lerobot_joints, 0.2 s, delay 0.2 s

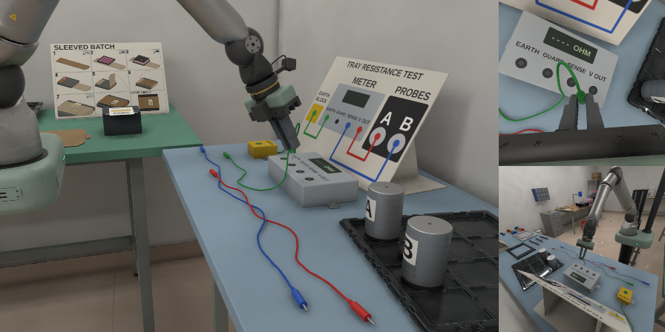R joints 33 33 23 106 -34 19 -14, 619 -150 922, 44 -9 -90, 40 -87 28, 11. Torso joints 507. Camera 253 -1042 1192, 28 91 -32, 96 -29 0
{"j1.pos": 33.4, "j2.pos": 33.3, "j3.pos": 23.5, "j4.pos": 106.5, "j5.pos": -34.4, "j6.pos": 18.8, "j7.pos": -13.8, "grip.pos": 10, "t1.pos": 507.3}

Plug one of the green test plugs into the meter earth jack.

{"j1.pos": 22.8, "j2.pos": 30.7, "j3.pos": 14.7, "j4.pos": 112.7, "j5.pos": -29.3, "j6.pos": 3.5, "j7.pos": 1.9, "grip.pos": 0, "t1.pos": 507.3}
